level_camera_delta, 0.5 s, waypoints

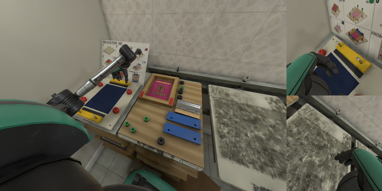R 509 328 87, 2 100 0, 50 -1 87, 96, tips 15 -12 123, 21 106 124, 4 106 125, -13 107 122, -28 104 102. L -151 367 516, 1 100 0, 80 -1 -60, 44, tips 15 -17 124, 24 -76 125, 6 -76 125, -10 -41 66, -21 -39 60. Base. Head 30 38. Camera 1285, -3 71 71, 100 5 0

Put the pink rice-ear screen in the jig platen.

R500500500t500500500 L652513544488472481501t500500500m500500500r500500499l499500500 B500500500
